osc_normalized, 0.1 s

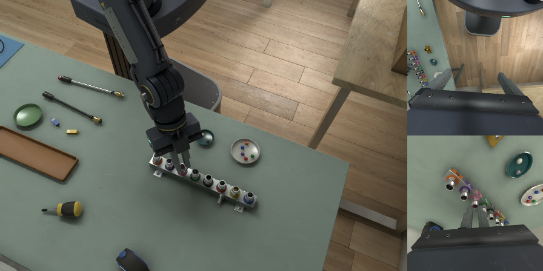R 484 -481 65, 29 -16 -94, 47 88 0, 12. L 370 -76 333, 0 0 -100, 0 100 0, 110. Camera 724 -766 808, -28 44 -85, 83 56 2

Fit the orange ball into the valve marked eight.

[0.004, 0.001, 0.002, 0.000, 0.000, 0.000, 0.78, 0.000, 0.000, 0.000, 0.000, 0.000, 0.000, -1.00]
